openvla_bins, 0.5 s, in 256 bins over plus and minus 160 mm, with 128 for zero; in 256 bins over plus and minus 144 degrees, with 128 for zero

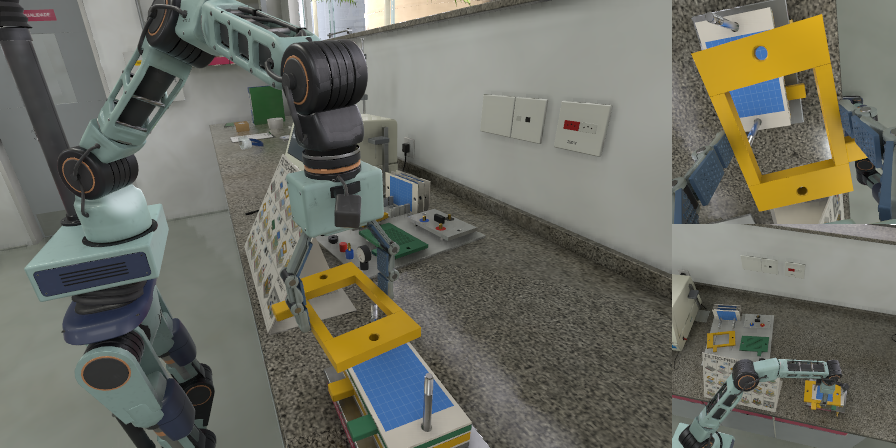R 13 105 487, 9 90 42, -91 25 -34, 109. Base. Camera 498, -7 -91 -41

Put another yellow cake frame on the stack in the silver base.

117 141 116 128 131 131 182 128 128 128
